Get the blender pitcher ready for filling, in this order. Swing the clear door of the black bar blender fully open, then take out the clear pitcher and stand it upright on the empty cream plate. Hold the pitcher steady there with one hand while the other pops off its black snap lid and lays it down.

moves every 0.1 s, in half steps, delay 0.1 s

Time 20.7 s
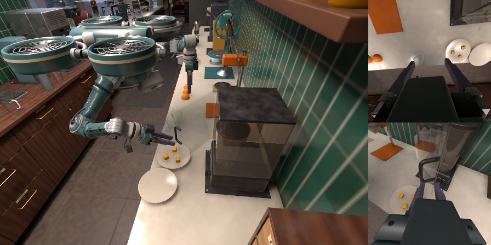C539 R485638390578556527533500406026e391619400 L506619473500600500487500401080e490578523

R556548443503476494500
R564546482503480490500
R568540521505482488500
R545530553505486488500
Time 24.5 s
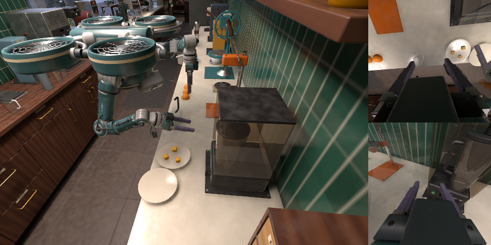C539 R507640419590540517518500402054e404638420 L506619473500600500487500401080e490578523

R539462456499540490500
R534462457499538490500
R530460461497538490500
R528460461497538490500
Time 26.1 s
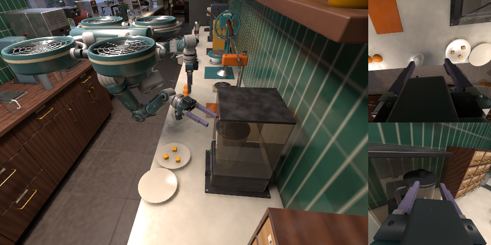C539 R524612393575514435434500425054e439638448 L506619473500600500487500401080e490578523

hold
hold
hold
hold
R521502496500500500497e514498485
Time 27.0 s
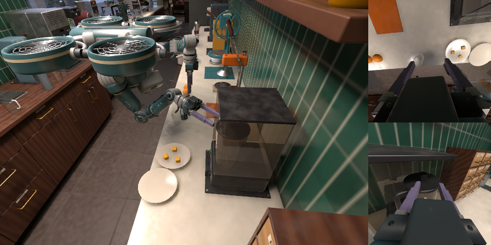C539 R532612391573513433433500426048e445637444 L506619473500600500487500401080e490578523

R566498468
R549500469500500500500
R535500475
R518500486
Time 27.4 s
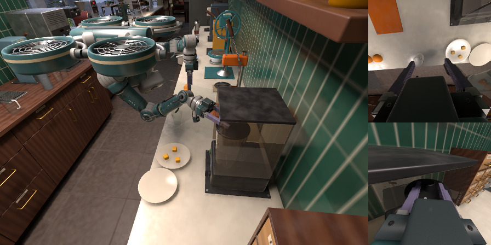C539 R544611386574513434433500426045e454631439 L506619473500600500487500401080e490578523

hold
hold
R500502500500500500460
R500502500500500500460
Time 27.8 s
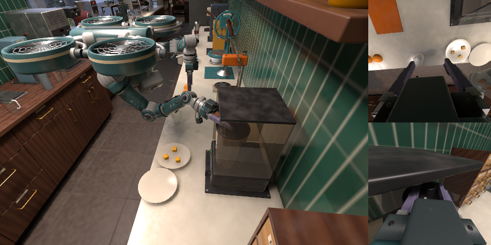C539 R547611384574513434433500426045e456630438 L506619473500600500487500401080e490578523

R500500500500500500460
R500500500500500500460
R500500500500500500466
R500500500
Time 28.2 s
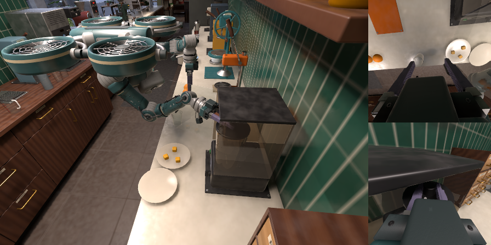C539 R547612384574513434433500426031e456630438 L506619473500600500487500401080e490578523

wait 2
R502500502500488500500
R504500504500478500500
R503500508500466500500
R503500512500462500500
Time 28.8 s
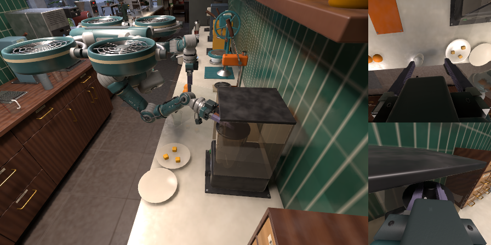C539 R547612384578513439438500421030e454631435 L506619473500600500487500401080e490578523

R503500514498460500500
R505500515498458500500
R503500514498458500500
R501500514498458500500
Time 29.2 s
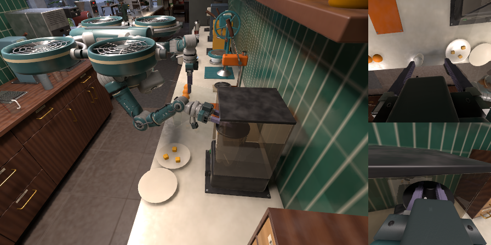C539 R548612387591513461461501408030e447633422 L506619473500600500487500401080e490578523

R501500514500458500500
R501500514500460502500
R499500514498458502500
R499502514498458502500
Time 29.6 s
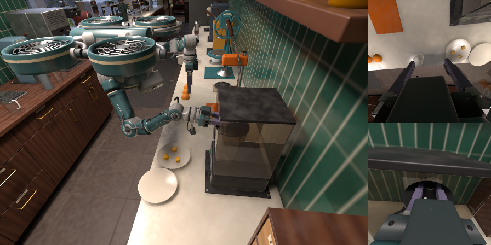C539 R548612390598513488488501401030e439628405 L506619473500600500487500401080e490578523

R497502510500462502500e480440438
R495502508500464502500e498458464
R495502510500462502500
R495502512500460500500
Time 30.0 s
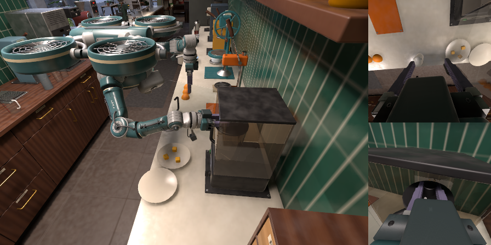C539 R548612392598513514515500401030e436617393 L506619473500600500487500401080e490578523

R497502512500466500500
R497500510500474500500
R499500508
R500500504500494500500
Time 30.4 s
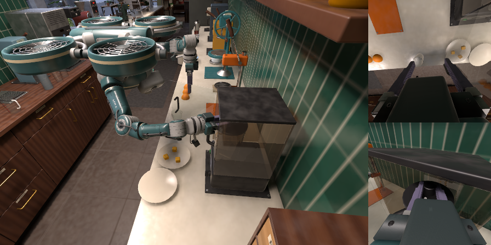C539 R547612394592513536537500407030e441615393 L506619473500600500487500401080e490578523

R500500502
hold
hold
R500500502500500500517
hold
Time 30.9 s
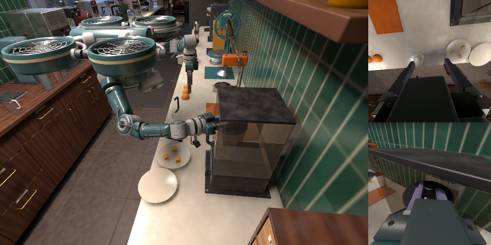C539 R547612395591513539539500408030e442614394 L506619473500600500487500401080e490578523

hold
hold
hold
hold
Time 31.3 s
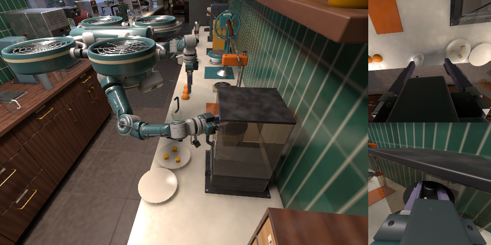C539 R547612395591513539539500408042e442614394 L506619473500600500487500401080e490578523

hold
hold
R492498495500502502500
R477494490497508506500
R459490484495514512500
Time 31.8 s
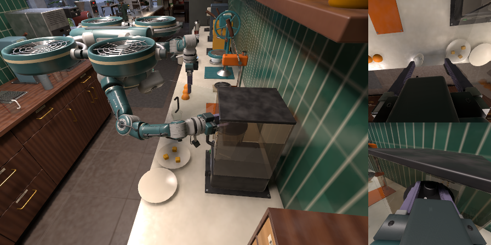C539 R546611394591514538538500408047e442614393 L506619473500600500487500401080e490578523

R441488484494522518503
R434490493494528521500
R433496511494530523500e415442461
R439500530496530524500e442462480
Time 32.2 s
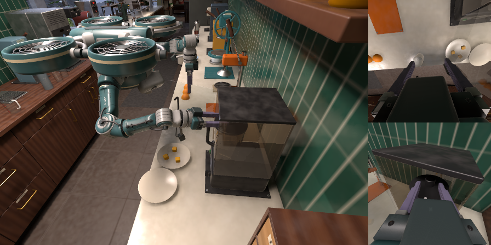C539 R535610392594527522523500403050e427609385 L506619473500600500487500401080e490578523

R445506543498532524500e470494497
R453516544500534522500
R460524542502536522500
R468536537502536520500
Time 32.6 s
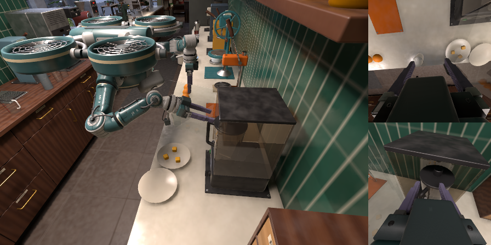C539 R524612400591542501502500400050e419605384 L506619473500600500487500401080e490578523

R477548532504538521500
R483560526504538521500
R490568521506536521500
R494576516506534521500
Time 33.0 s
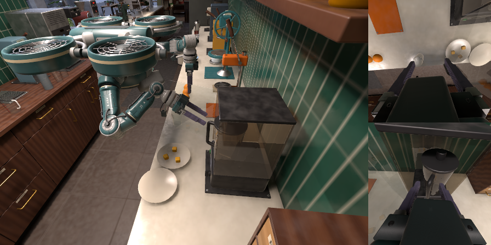C539 R520621406582554480477500403050e428612388 L506619473500600500487500401080e490578523

R499584510506536519500
R501582508506534517500
R504576504507528515500
R504562502505522511500
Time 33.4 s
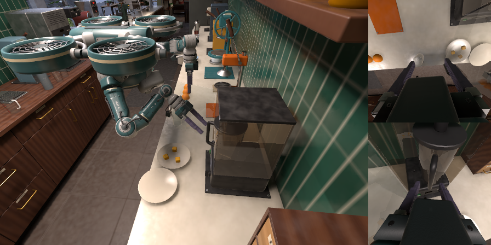C539 R520637408569564466455500411050e437622398 L506619473500600500487500401080e490578523

R502548500503516508500
R502530502502510504500
R500514500502504502500
hold
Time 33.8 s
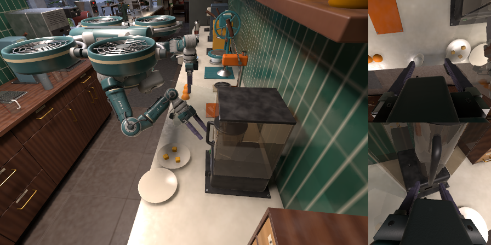C539 R520646408562568460446500416050e440625403 L506619473500600500487500401080e490578523

R500500500
hold
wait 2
R507510493500502500496
R516520483500504500490
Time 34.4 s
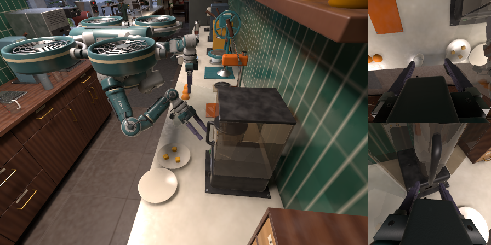C539 R520646408562568461446500416050e440626403 L506619473500600500487500401080e490578523

R526532477500504500500
R533538475500504500486
R533540475
R530536477500500500491
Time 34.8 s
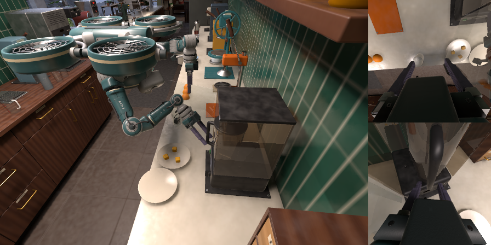C539 R525652404560568459443500418038e441626404 L506619473500600500487500401080e490578523

R524528482
R517520490
R509510495
hold
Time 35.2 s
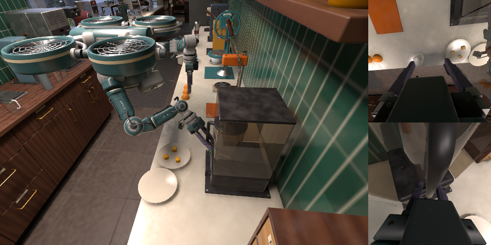C539 R530657401560568459444500417034e443626405 L506619473500600500487500401080e490578523

hold
R500500500500500500466
hold
hold
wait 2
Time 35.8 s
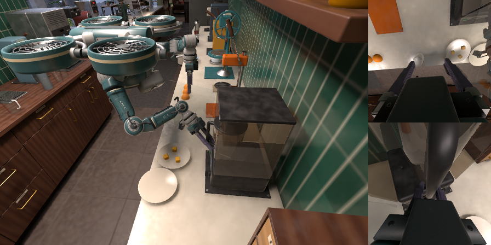C539 R530658400560568459444500417024e443626406 L506619473500600500487500401080e490578523

hold
hold
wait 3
R498486498 L493518505498506496464e504508519
R496472500e503490488 L489536511499512492500e509510535
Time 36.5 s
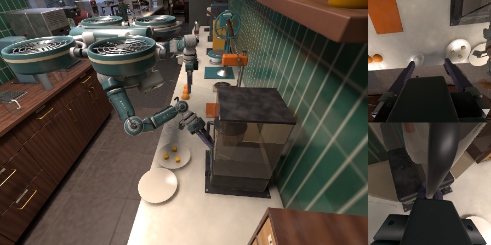C539 R530658401560568459444500417016e443626406 L506619473500600500487500401080e490578523

R478460500 L482558518497522486500e510514555
R456460502498502496500 L478566520496528481500e510522557
R423478502498504498500 L474572519494532481500e507532555
R405490502498504498500 L475562514494534481500
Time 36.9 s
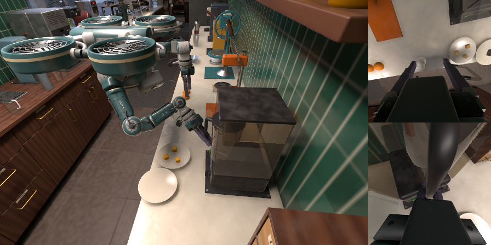C539 R525652401560569459443500418016e441624402 L503628476509600498474500403069e492581531

R394500495498504498500 L479554508492534481500
R391510487498506498500 L479546504490534481500
R394522471498510500500 L482540500490534483500
R400530458498510500500 L482534498490534483500
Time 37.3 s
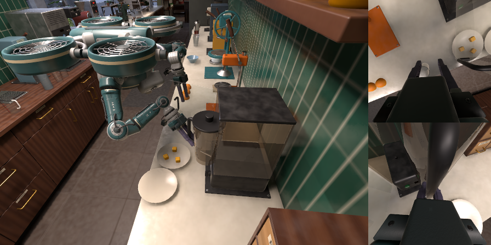C539 R506652400559569458441501419016e425624396 L499640478521597489453500412044e492587540

R407538444498512500500e407438462 L484528494488536483500e493532533
R413544441498512498500e419432468 L485524490485534484500
R417546441496516500500e434444481 L487520489485534484500
R415546445496520500500 L485518486485534484500
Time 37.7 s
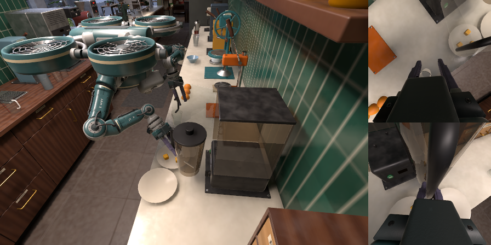C539 R487660391556569454435501424015e408614389 L495645477528593475434500425044e490593546

R423540462498530500500 L483516488485534486500
R436532481498538500500 L479516488483534488500
R452524501498540500500 L477518490481534488500
R462516514498540500500 L473518489481534488500
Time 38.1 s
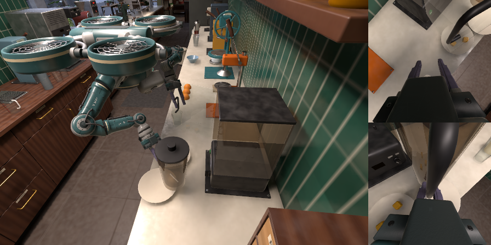C539 R472668384546569444422500437016e398612391 L492649475529587459418500443044e488597553

R470512521498540500500 L467518489481534490500
R475508528498540498500 L463520490481534492500
R477508530498540498500 L459522492479536494500
R479508530498538500500e529550551 L455522491479534494500
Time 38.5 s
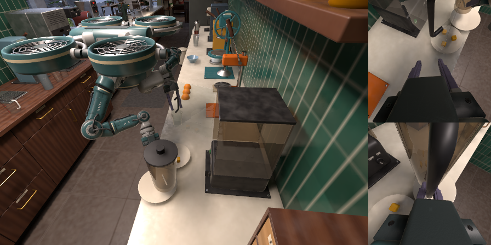C539 R465672387528569433408500461016e400625402 L486653473523578442407500463044e483602562

R481512526498532500500 L450522493479534494500
R484514520498526500500e517532546 L446522495478532496500
R486516515498520500500e506526543 L448522499480530498500
R491518511498514500500e502520536 L450520499482526498500
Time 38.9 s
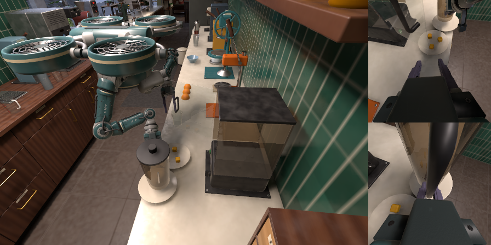C539 R461674392512569429401500484016e404634411 L476657472511568428401500485044e478606569

R497510506496506500500e500510520 L462514498486520499500
L472510499490512501500
L486506501
L494504499498502500500
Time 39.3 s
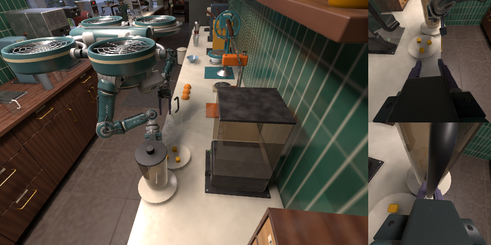C539 R460677394507569428400500490016e405636416 L468660472501561421400500499044e474608572

R500496498496500500500 L500500498500502500500
L500500498
hold
hold
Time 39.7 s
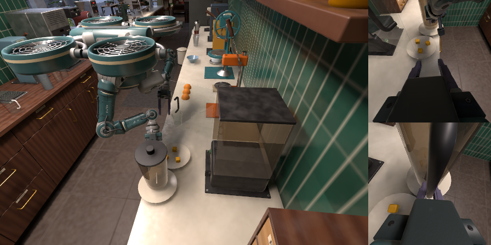C539 R460677394507568427401500490016e405636416 L467661472499560420400500501044e474608572

hold
hold
R500496496
hold
hold
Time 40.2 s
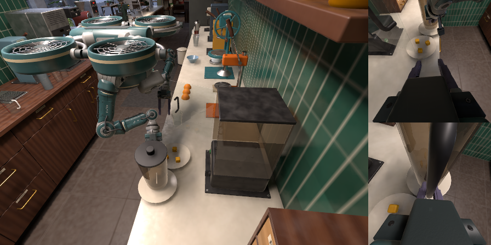C539 R460677394507569428401500490016e405636416 L467661472499560420400500501044e474608572

hold
R500510498490500499500e496506516
R500524498484500498500e493510529
R500530500486500499500e495510530
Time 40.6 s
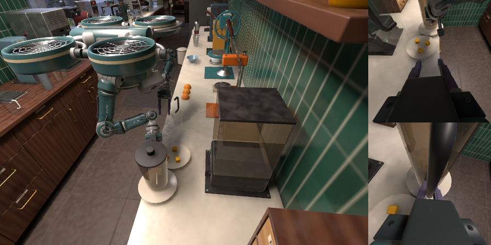C539 R460678393507566425401500490016e404636417 L467661471499560420400500501044e474608572

R500526500492500499500
R500520498
R500514500496500500500
hold
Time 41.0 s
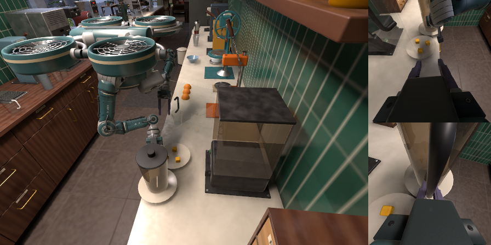C539 R460684393508563423400500490016e404638421 L467661472499560420400500501044e474608572

hold
R500500500502500500500
hold
hold
R500498500498500500500
hold
R500498500498500500500
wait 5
R500500500500500500530
hold
hold
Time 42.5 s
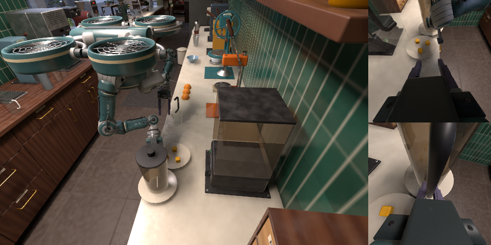C539 R460684393508562422400500490016e404638422 L467661471499560420400500501044e474608572

hold
hold
hold
hold
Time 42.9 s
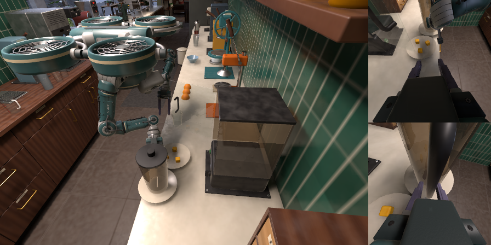C539 R460684393508561422400500490038e404638422 L467661471499560420400500501044e474608572

hold
R500498504
R498494520504500500500
R496488540e495508532
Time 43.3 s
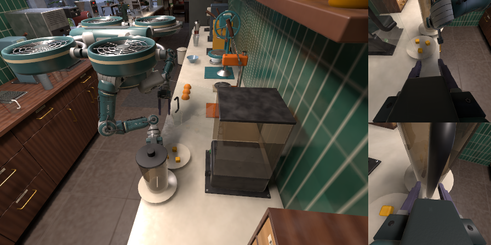C539 R460684394508562422400500490046e404638422 L467661471499560420400500501044e474608572

R495478568e489512567
R500468582502496500500e487512589
R525462571506484501500e494506578
R554460544510474503500e507506551
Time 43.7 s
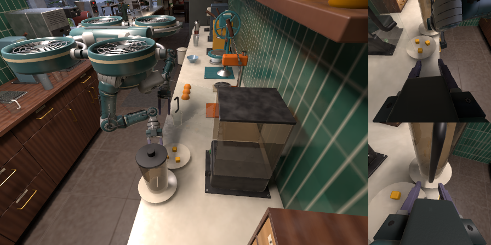C539 R460679407509564424401500488046e402640432 L467661471499560420400500501044e474608572

R573462517512466503500e523506514
R580462500512464503500
R586458489510462503500
R590452483510462503500
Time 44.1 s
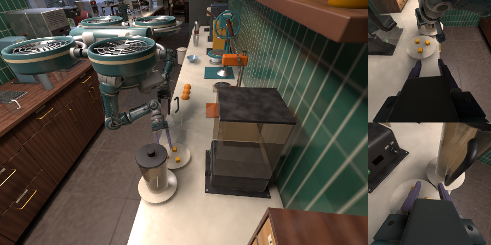C539 R474672410524570433406500467046e406641437 L467661471499560420400500501044e474608572

R591446475508464503500
R585442470506468503500
R571446469504476502500
R559454474502482500500e556490465
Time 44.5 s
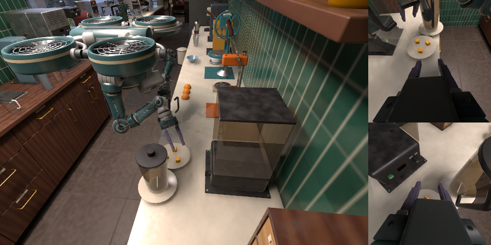C539 R491661405536574443416500446046e419642431 L467661471499560420400500501044e474608572

R542468480500486500500e541490472
R528478485500490500500
R513488493
hold
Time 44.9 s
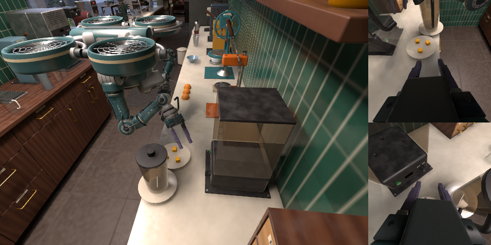C539 R499655402541574447421500439046e428640426 L467661471499560420400500501044e474608572

R500500500
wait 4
R500500502
hold
R500502502
